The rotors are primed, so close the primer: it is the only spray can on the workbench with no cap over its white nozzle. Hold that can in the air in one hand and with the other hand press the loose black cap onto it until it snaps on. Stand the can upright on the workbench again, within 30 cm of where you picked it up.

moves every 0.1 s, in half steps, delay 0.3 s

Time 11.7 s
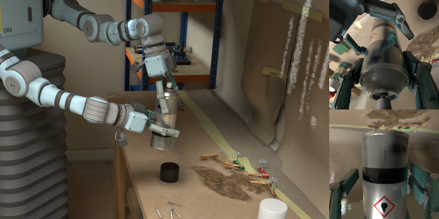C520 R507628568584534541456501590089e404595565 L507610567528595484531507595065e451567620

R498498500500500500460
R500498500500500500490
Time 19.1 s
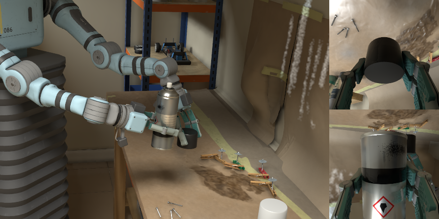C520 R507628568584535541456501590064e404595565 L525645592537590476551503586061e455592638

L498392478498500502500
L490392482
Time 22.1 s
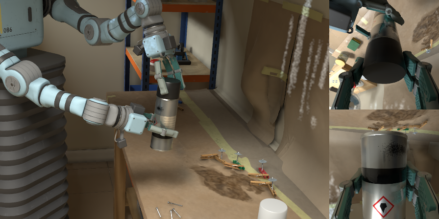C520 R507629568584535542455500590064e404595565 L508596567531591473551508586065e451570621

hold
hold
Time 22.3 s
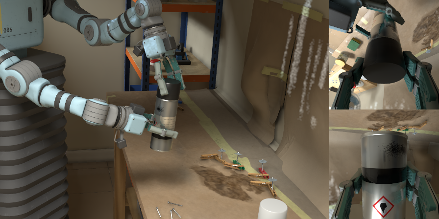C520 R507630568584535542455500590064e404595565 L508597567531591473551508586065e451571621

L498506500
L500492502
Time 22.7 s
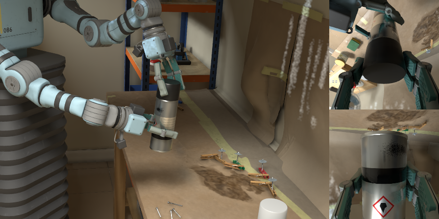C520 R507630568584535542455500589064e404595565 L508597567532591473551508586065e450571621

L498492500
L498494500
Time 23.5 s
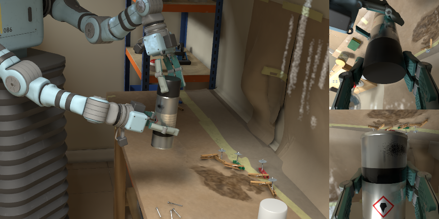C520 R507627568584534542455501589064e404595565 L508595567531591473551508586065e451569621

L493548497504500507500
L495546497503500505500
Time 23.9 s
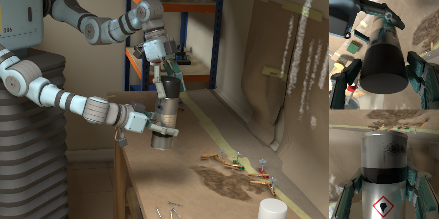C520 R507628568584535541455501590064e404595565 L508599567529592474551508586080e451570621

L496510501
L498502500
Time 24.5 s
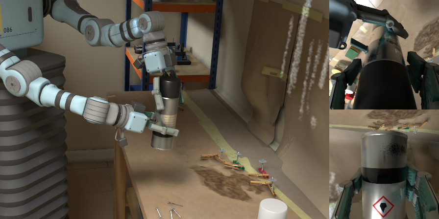C520 R507628568584535542455501590064e404595565 L507608567525594476551508586080e451571621

hold
hold
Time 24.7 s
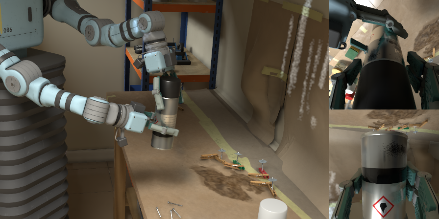C520 R507628568584535542455501590064e404595565 L507608567525594476551508586076e451571621

hold
hold
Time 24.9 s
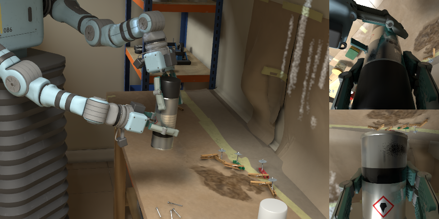C520 R507628568584534542455500590064e404595565 L507608567525594476551508586065e451571621

hold
R500498500498500498524
hold
R498500500
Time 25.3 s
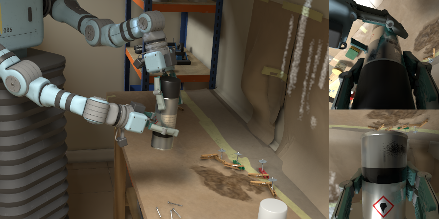C520 R507628568584535542455500590064e404595565 L507608567525594476551508586065e451571621

hold
hold
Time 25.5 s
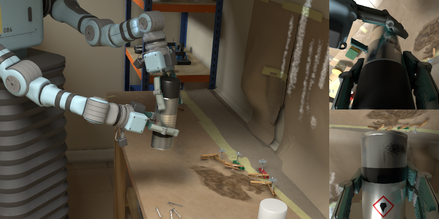C520 R507628568584535542455501589064e404594565 L507608567525594476551508586065e451571621

hold
R487494494500500500522 L500498512500498500500
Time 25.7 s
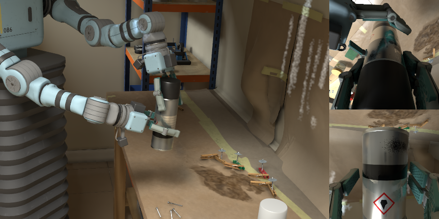C520 R508628568584534541455502589088e404595565 L507608567525594476551508586065e451571621

R466486484 L505504534500496500500
R449480478 L508510562502492500500
R444476476 L511516586502490500500
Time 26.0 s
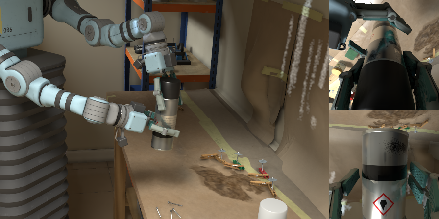C520 R507628568584534541455502590088e404595565 L507608567525594476551508586065e451571621

R447478478 L514520603502486500500
R458482482 L516522611504484499500
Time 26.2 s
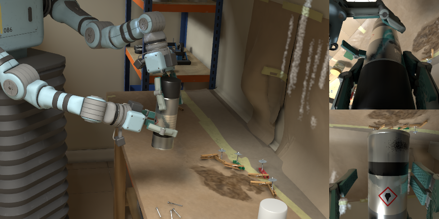C520 R505627566584535541456502590101e401599566 L508609570526594476550508586065e451574622

R471488489 L517524615504484499500
L517524615504486499500
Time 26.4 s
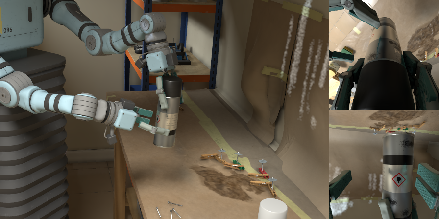C520 R499624563584535541456502590110e396605567 L509610578527594477547508588065e451582626

L517524617504484499500
L519524617504484499500
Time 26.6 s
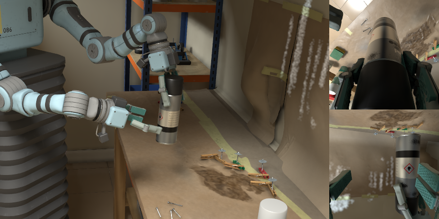C520 R494622561584535541456502590110e393608566 L510612589529594479542507591065e452589632

L517522615504484501500
L517522615504484499500
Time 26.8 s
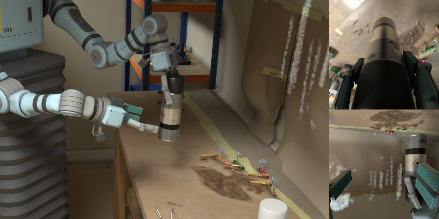C520 R493622560584535541456502590110e392608566 L512615600530593481537507592065e453595639

L517522615504484499500
L515522617504484499500
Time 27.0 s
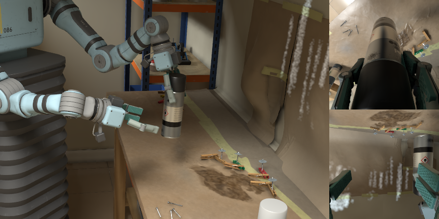C520 R493622560584534541455502590110e392608566 L514618612531593483532506595065e454599648

L517520615504484499500
L516522613504484499500
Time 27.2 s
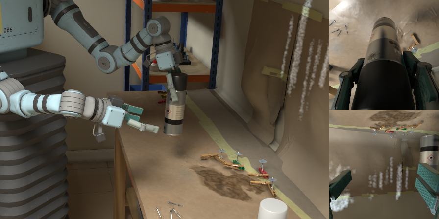C520 R493622561584534541455502589110e392608566 L516620624532594485527506596065e456602657

L516520613504484499500
L514520613504484499500
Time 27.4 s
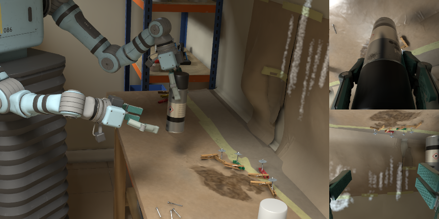C520 R493622561584534541455502589110e392608566 L518623636533594488521505598065e456604669

L514520613504486499500
L514520613506486499500
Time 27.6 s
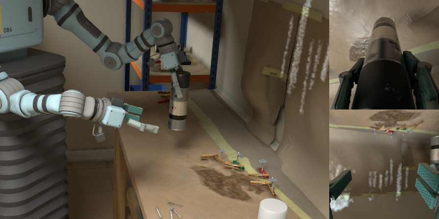C520 R493622561584534541455502589110e392608566 L520625648534594490516505599065e456604680

L515520615506484499500
L515520615504484499500
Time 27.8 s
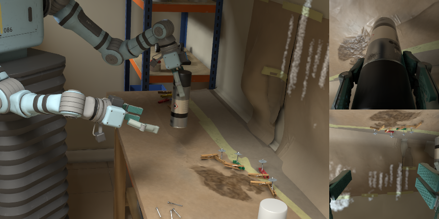C520 R493622561584534541455502589110e392608566 L522628660535593493510504599065e456602691

L514518613504484497500
L514518611504484497500
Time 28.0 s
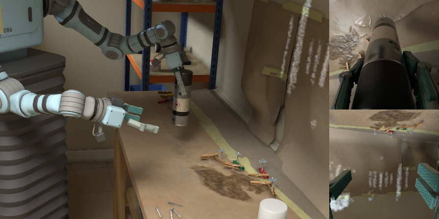C520 R493622561584534541455502589110e392608566 L524631671535593495506503600065e454599701

R498500498 L514522613504484499500
L514526613504484499500
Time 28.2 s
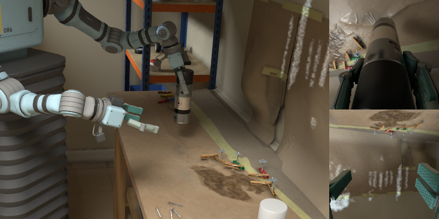C520 R493622561584534541455502589110e392608566 L526633684536593498500503600065e452595710

L513538606506486499500
L512554589506488499500
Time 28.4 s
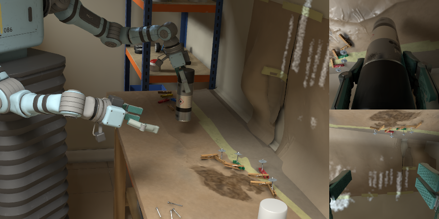C520 R493622561584534541455502589110e392608566 L527635692537593499496502600065e450590716

L507570566504490499500
L504574538
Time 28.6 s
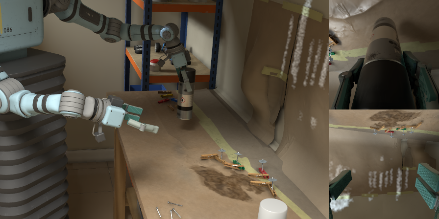C520 R493622561584534541455502589110e392608566 L529638707537593502489502599065e449587720

L498564513504496501500
L498546500
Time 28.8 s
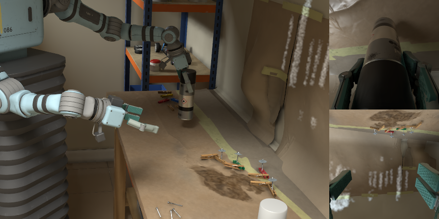C520 R493622561584534541455502589110e392608566 L531644717537593504485501599065e449587720

L497528496
L497510495
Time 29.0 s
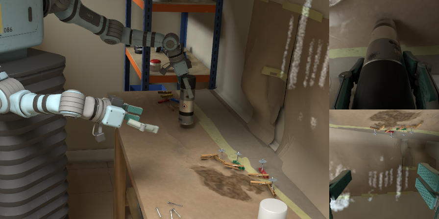C520 R493622561584535541455502590110e392608566 L531652722537593506483501598065e450590717

hold
hold
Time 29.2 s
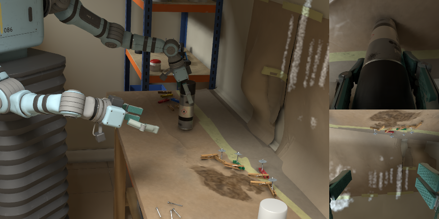C520 R493622561584535541455502590110e392608566 L532657722537593507481500598065e451592714

hold
hold
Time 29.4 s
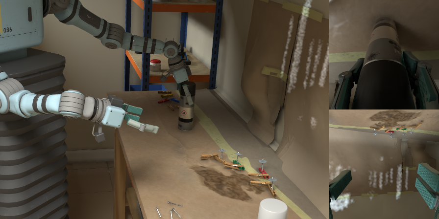C520 R492622560584534541455502590110e392608566 L531658722537593508481499598065e451593713

hold
R502500498
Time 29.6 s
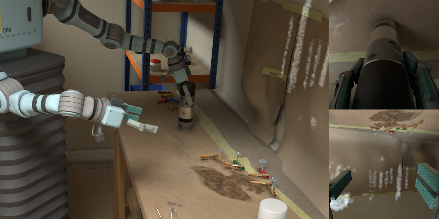C520 R492622560584534541455502589110e392608566 L531658722537592508481499598065e451593713

hold
hold
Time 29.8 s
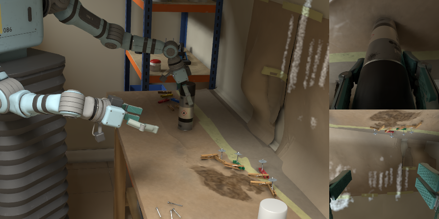C520 R492622561584534541455502590110e392608566 L531658722537593507481500598065e451593713

hold
L500500500500500500500
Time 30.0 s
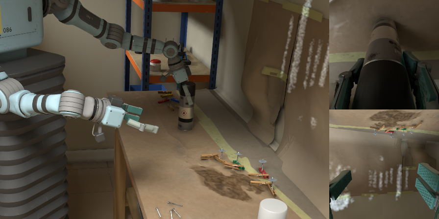C520 R493622560584534541455502589110e392608565 L531658722537593508481499598065e451593713

hold
hold
R500500500
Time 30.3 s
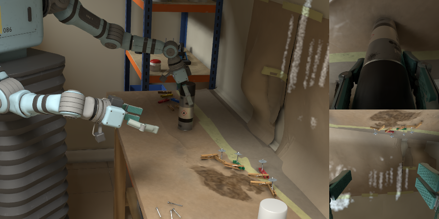C520 R493622560584534541455502589110e392608565 L531658722537593508481499598065e451593713

L500500498500500500523
hold
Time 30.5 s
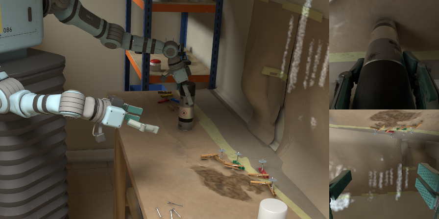C520 R493622560584534541455502589110e392608565 L531658722537593507481500598065e451593713

hold
hold
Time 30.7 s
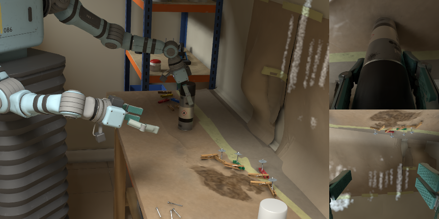C520 R493622560584534541455502590110e392608565 L532658722537593508481499598065e451593713

L498500500500500500512
L491486498
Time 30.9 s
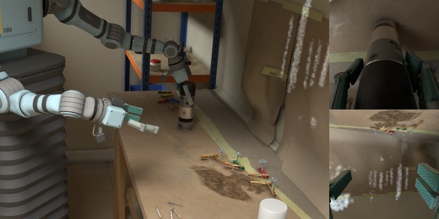C520 R493622560584534541455502589110e392608565 L531658722537593507481500598082e451593713

L483466495
L476444493
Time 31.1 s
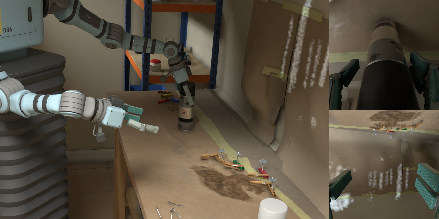C520 R493622560584534541455502589110e392608565 L532658722537593507481500598088e451593713

L470430494
L468426494
